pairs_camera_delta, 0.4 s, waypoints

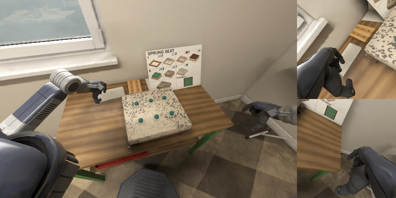R 465 92 505, 0 64 77, 13 -76 64, 54, tips 15 0 124, 15 94 125, 6 44 75, -10 41 66, -21 39 59. L -255 -12 606, 0 64 76, -14 76 -64, 28, tips 16 -17 107, 16 -77 107, 7 -44 74, -10 -40 66, -21 -39 60. Base. Head 11 50. Camera 611, 0 -64 -77

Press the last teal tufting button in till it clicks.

done
